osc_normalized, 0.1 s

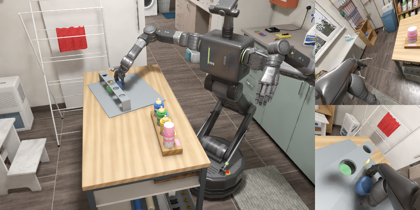R 396 -591 42, 0 0 -100, -17 -98 0, 69, tips 15 5 124, 24 89 125, 6 89 125, -10 40 66, -21 39 60. L 349 395 317, 0 0 -100, -97 -25 0, 96, tips 15 12 123, 21 -106 124, 4 -106 125, -13 -107 122, -28 -104 102. Base. Camera 1399 759 950, -60 -58 -55, -69 72 -2

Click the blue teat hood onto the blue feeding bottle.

[0.000, 0.000, 0.000, 0.000, 0.000, 0.000, -0.39, 0.001, 0.020, 0.000, 0.000, -0.023, 0.000, 0.000, -0.015, 0.000, 0.000, 0.000, 0.000, 0.000, 0.000, 0.000, 0.000, 0.000, 0.000, 0.000, 0.000, 0.000, -1.00, 0.000, 0.000, 0.000, 0.000, 0.000, 0.000, 0.000, 0.000, 0.000, 0.000, 0.000, 0.000, 0.000, 0.000, 0.000, 0.000, 0.000, 0.000]
